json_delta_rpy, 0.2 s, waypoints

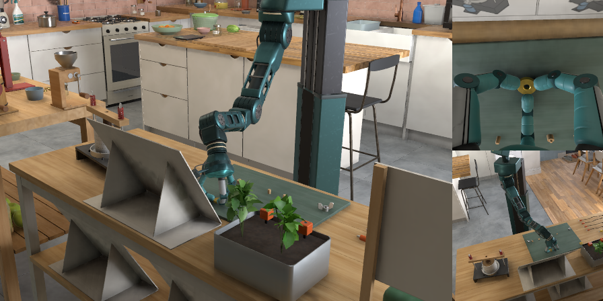R 420 459 12, 0 0 -100, 0 -100 0, 23, tips 0 -21 135, 16 9 135, -16 9 135. Base. Camera 778 1880 713, -24 -91 -34, -97 26 0

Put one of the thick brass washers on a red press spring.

{"arm": {"position": {"x": 8.6, "y": -4.9, "z": 35.9}, "rotation": {"roll": 1.3, "pitch": -1.2, "yaw": -1.0}, "grip": 0.05, "thumb": {"thumb_x": 0.0, "thumb_y": 2.8, "thumb_z": -1.7}, "index": {"index_x": -5.0, "index_y": -3.4, "index_z": -3.1}, "middle": {"middle_x": 5.0, "middle_y": -3.4, "middle_z": -3.0}}, "base": {"forward": 0.2, "left": 0.0, "turn_left": 0.0}}
